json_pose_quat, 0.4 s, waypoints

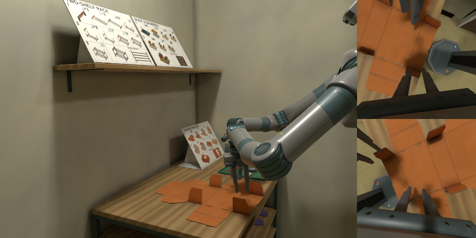R 574 -12 925, -6 11 -99, 82 -57 -11, 36. L 502 159 930, -7 -11 -99, -90 -42 11, 36. Base. Camera 188 1375 1412, 45 -88 -13, -89 -45 -2
{"right": {"position": [0.574, -0.012, 0.925], "rotation": [0.063, -0.885, -0.462, -0.001], "gripper": 0.036}, "left": {"position": [0.502, 0.159, 0.930], "rotation": [0.066, 0.843, -0.533, 0.000], "gripper": 0.036}, "base": [0.000, 0.000, 0.000]}

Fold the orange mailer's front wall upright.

{"right": {"position": [0.602, 0.013, 0.906], "rotation": [0.024, -0.796, -0.604, 0.000]}, "left": {"position": [0.503, 0.170, 0.928], "rotation": [0.026, 0.745, -0.667, -0.002]}}
